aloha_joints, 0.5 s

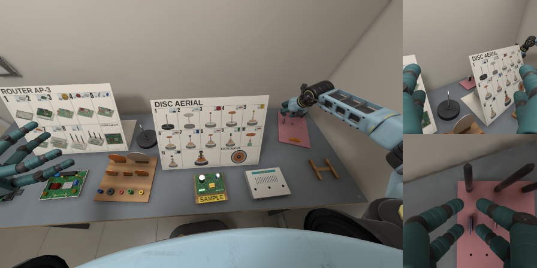R joints 61 68 -74 74 -113 53 -55, 573 -522 924, 42 -18 -89, -40 -92 0, 14, tips 19 -15 131, 19 15 131, -19 15 131, -19 -15 131. L joints -27 16 59 140 -64 77 -134, 339 301 1181, 71 -70 -7, -70 -71 7, 112, tips 19 66 131, 19 -66 131, -19 -66 131, -19 66 131. Torso joints 767. Base. Camera 124 -11 1457, 57 -8 -81, -14 -99 0
[-0.480, 0.277, 1.035, 2.438, -1.117, 1.348, -2.343, 1.00, 0.019, 0.066, 0.131, 0.019, -0.066, 0.131, -0.019, -0.066, 0.131, -0.019, 0.066, 0.131, 1.058, 1.191, -1.298, 1.291, -1.969, 0.917, -0.951, 0.12, 0.019, -0.015, 0.131, 0.019, 0.015, 0.131, -0.019, 0.015, 0.131, -0.019, -0.015, 0.131, 0.767, 0.000, 0.000, 0.000]

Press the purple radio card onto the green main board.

[-0.479, 0.278, 1.034, 2.438, -1.117, 1.347, -2.343, 1.00, 0.019, 0.066, 0.131, 0.019, -0.066, 0.131, -0.019, -0.066, 0.131, -0.019, 0.066, 0.131, 1.020, 1.142, -1.313, 1.223, -1.986, 0.861, -0.932, 0.12, 0.019, -0.014, 0.131, 0.019, 0.015, 0.131, -0.019, 0.015, 0.131, -0.019, -0.015, 0.131, 0.767, 0.000, 0.000, 0.000]
